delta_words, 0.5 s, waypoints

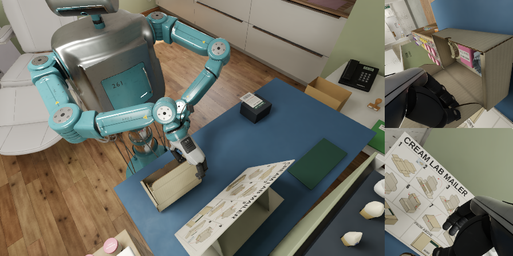R -27 635 353, 0 100 0, 60 0 -80, 34, tips 15 22 124, 21 71 126, 4 71 126. L -53 769 453, 59 43 -69, 80 -16 58, 0, tips 16 -39 124, 22 -52 126, 4 -50 125. Base. Camera 898, -5 77 63, 100 6 0

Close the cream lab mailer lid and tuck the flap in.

R left 5 down 25 away 35 ccw 2 close 1t500500500i500500500m500500500 L right 0 tipaway 0t503470485i497523488m501506497 B500500500
